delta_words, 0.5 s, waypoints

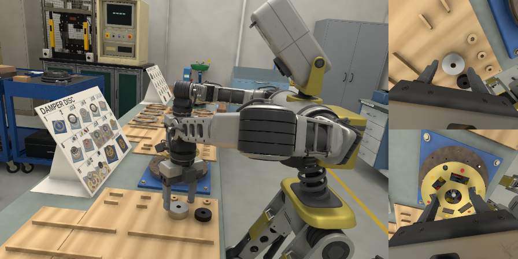R -24 357 905, 0 100 0, 90 0 44, 72. L -7 415 654, 0 100 0, 81 0 59, 70. Base. Camera 457, 2 30 95, 100 -8 0

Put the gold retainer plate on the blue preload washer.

R down 34 away 1 tipaway 0 close 10 L left 1 down 21
